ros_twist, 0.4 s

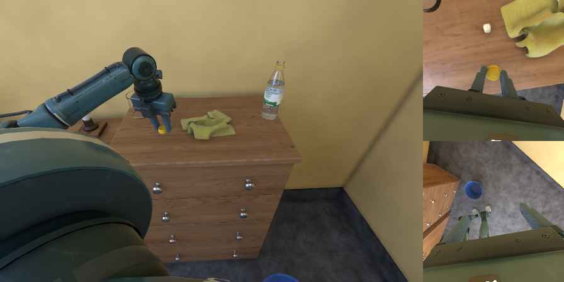R 500 -345 1107, 0 0 -100, 0 -100 0, 110. L 360 504 967, 17 6 -98, 40 -91 1, 31. Camera 93 57 1325, 57 51 -64, 67 -74 0

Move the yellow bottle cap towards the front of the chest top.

right_twist: {linear: {x: 0.000, y: 0.000, z: 0.000}, angular: {x: 0.00, y: 0.00, z: 0.00}}
right_gripper: {position: 0.110}
left_twist: {linear: {x: -0.085, y: 0.105, z: -0.090}, angular: {x: 0.01, y: 0.00, z: 0.23}}
left_gripper: {position: 0.025}
